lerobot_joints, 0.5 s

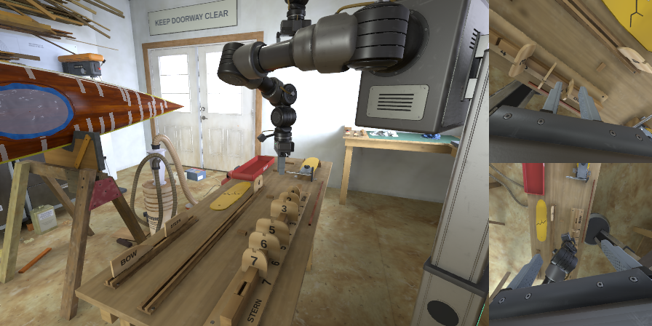R joints 147 -9 -128 75 -58 67 -145, 499 1 601, 0 0 -100, -65 -76 0, 110. L joints 89 14 -112 108 -69 -8 56, 441 106 167, 0 0 -100, 80 -60 0, 32. Torso joints 935. Base. Camera -179 776 455, 76 -59 -28, -62 -79 0
{"right_j1.pos": 147.5, "right_j2.pos": -9.3, "right_j3.pos": -128.0, "right_j4.pos": 75.3, "right_j5.pos": -58.1, "right_j6.pos": 66.5, "right_j7.pos": -145.4, "right_grip.pos": 100, "left_j1.pos": 88.7, "left_j2.pos": 13.6, "left_j3.pos": -112.4, "left_j4.pos": 107.8, "left_j5.pos": -68.8, "left_j6.pos": -8.0, "left_j7.pos": 55.7, "left_grip.pos": 29, "t1.pos": 934.8, "forward.pos": 0.0, "left.pos": 0.0, "turn_left.pos": 0.0}

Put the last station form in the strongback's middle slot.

{"right_j1.pos": 147.5, "right_j2.pos": -9.3, "right_j3.pos": -128.1, "right_j4.pos": 75.2, "right_j5.pos": -58.1, "right_j6.pos": 66.6, "right_j7.pos": -145.5, "right_grip.pos": 100, "left_j1.pos": 85.2, "left_j2.pos": 4.0, "left_j3.pos": -109.2, "left_j4.pos": 68.7, "left_j5.pos": -70.1, "left_j6.pos": 2.6, "left_j7.pos": 74.6, "left_grip.pos": 29, "t1.pos": 934.1, "forward.pos": 0.0, "left.pos": 0.0, "turn_left.pos": 0.0}
